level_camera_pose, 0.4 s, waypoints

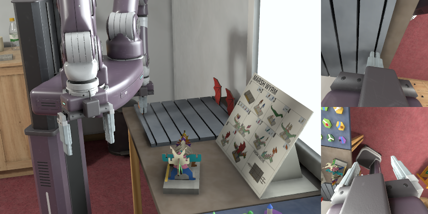R -182 431 933, 0 100 0, -85 0 -53, 94. L -103 692 1823, 0 100 0, -98 0 -21, 4. Base. Camera 719, -1 35 94, 100 4 0
R455608483500600500415500447094 L474673706500600500402500479004 B500500500

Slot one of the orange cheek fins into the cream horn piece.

L481636700500600500402500481000
